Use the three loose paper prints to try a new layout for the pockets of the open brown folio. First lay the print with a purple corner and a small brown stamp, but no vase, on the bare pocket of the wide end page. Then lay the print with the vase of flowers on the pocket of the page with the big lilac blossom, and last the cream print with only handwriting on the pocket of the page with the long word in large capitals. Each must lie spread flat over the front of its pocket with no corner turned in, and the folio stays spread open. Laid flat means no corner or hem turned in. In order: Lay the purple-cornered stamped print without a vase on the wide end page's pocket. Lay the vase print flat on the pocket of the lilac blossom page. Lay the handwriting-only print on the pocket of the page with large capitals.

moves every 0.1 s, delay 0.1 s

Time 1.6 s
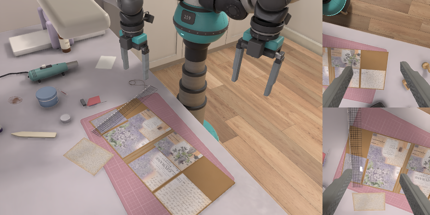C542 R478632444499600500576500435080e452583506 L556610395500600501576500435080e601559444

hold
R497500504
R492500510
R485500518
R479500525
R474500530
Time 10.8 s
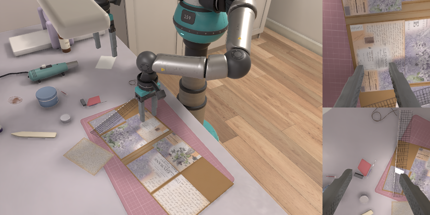C542 R448632478499600500576500435080e430587543 L486679438498600500422499438042e555615431

L501506501500500500533
L502507501
L501506501
L501504501
hold
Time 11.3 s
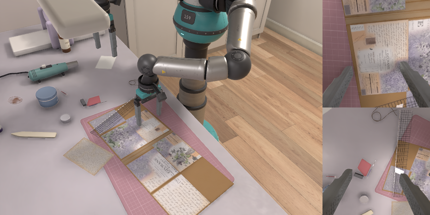C542 R448632478499600500576500435080e430587543 L487682439498600500422499438080e555616431

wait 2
L500501500
L500503500
L500505500
L500507500500501499500
L500508500
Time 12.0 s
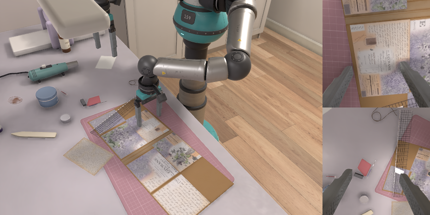C542 R448632478499600500576500435080e430587543 L487683439499600500422499438080e555617431

L499508500
L500506500
L500503500
L500502500
hold
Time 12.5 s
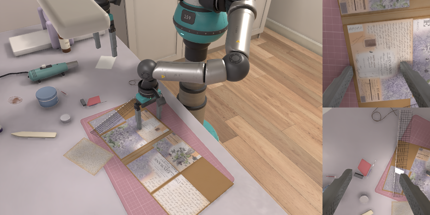C542 R448632478499600500576500435080e430587543 L487686439499600500421499439080e554618432

hold
hold
hold
L500501500
hold
hold
hold
L500501500501500500484
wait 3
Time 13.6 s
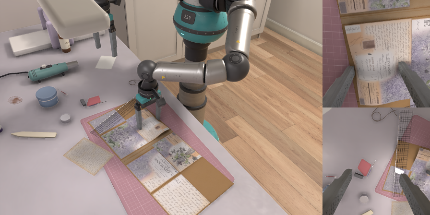C542 R448632478499600500576500435080e430587543 L487687439499600500421499439070e554619432

hold
hold
L501501500500500499490
L501501500500500499490
hold
hold
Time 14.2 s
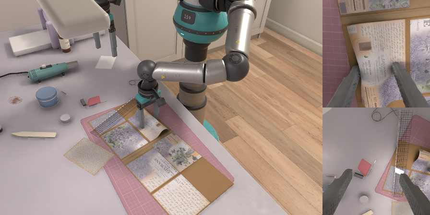C542 R448632479499600500576500435080e430587543 L487687439499600500421500439054e554619432

L500501500500500500503
hold
hold
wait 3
L500501500500500500496
hold
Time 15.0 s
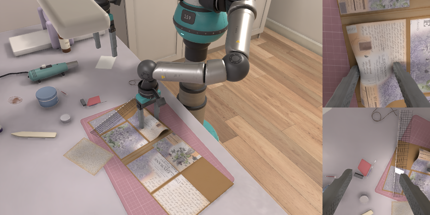C542 R448632479499600500576500435080e430587543 L487687439499600500421499439057e554619432

hold
hold
L501500500501500499497
L501498500501500499497
L499496500500500500496
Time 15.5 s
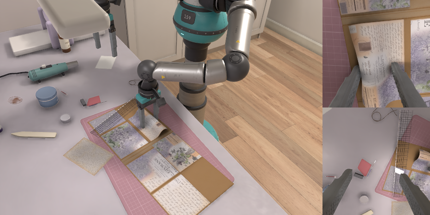C542 R448632478499600500576500435080e430587543 L487687439500600500421500439050e554619432

L498494499
L497493498500500500497
L495492497
L495489496500500500497
L495485496
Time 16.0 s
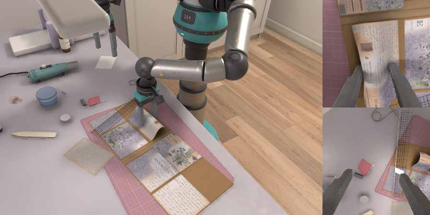C542 R448632478499600500576500435080e430587543 L485683438500600500421500439041e553617432

L496486497
hold
hold
hold
hold
L504498495
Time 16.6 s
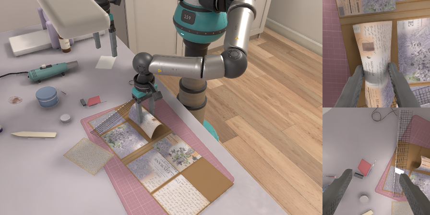C542 R448632478499600500576500435080e430587543 L484679437500600500421500439041e552615431

L508496489
L514493480
L519491472e519488493
L523490466e522489494
L525492463e523493496
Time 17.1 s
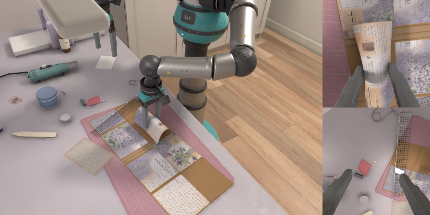C542 R448632479499600500576500435080e430587543 L491675427500600500421500439041e558612429

L527495462e521494497
L527496461500499499500e518494498
L526498461e515496499
L526500461500500500500e513496499
L527501462
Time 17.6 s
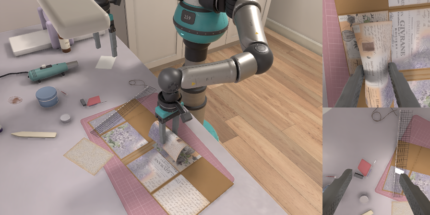C542 R448632479499600500576500435080e430587543 L506673405501600501422501438041e569609428

L527501461
L527501462500500499500
L527501461
L525502463
L524504465500500500500
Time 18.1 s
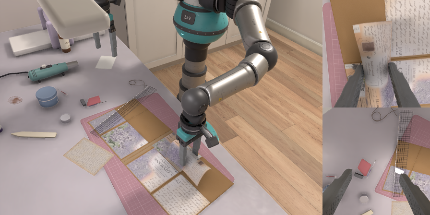C542 R448632478499600500576500435080e430587543 L521674384501600502422502438041e571607427

L520508472
L515512480
L509512489
L503508496
L501504499
